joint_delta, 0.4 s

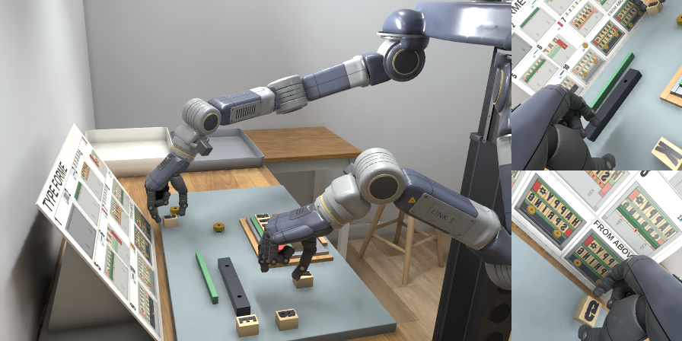R joints 16 71 -75 46 54 -60 25, 687 -122 50, -14 -2 -99, 98 11 -14, 24, tips 15 20 125, 15 74 126, 7 43 74, -10 40 66, -21 39 59. L joints 56 32 -57 102 40 -73 -13, 526 211 86, 12 -6 -99, -90 42 -14, 24, tips 15 -20 124, 15 -74 126, 7 -44 74, -10 -40 66, -22 -39 59. Torso joints 586. Base. Camera 756 858 518, -25 -90 -35, -97 26 3

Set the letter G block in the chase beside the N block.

R499496500496498506499501t500500500m500500500r500500500l501500499 L500500500500500500500499t500500500i500500500m500500499r500500500l500500500 B500500500
